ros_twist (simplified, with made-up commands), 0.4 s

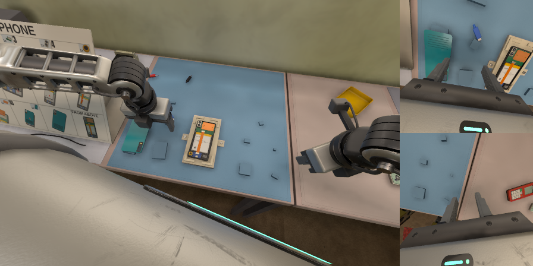R 361 -167 93, 30 5 -95, 62 -77 15, 40. L 317 248 57, 13 0 -99, 22 -98 3, 75. Base. Head 22 60. Camera 102 25 502, 46 19 -87, 38 -93 0

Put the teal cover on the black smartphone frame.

right_twist: {linear: {x: 0.000, y: 0.000, z: 0.000}, angular: {x: 0.00, y: 0.00, z: 0.00}}
right_gripper: {position: 0.040}
left_twist: {linear: {x: -0.085, y: 0.135, z: -0.034}, angular: {x: -0.02, y: 0.27, z: 0.05}}
left_gripper: {position: 0.075}
cmd_vel: {linear: {x: 0.000, y: 0.000}, angular: {z: 0.000}}
head: {pan: 0.00, tilt: 0.00}
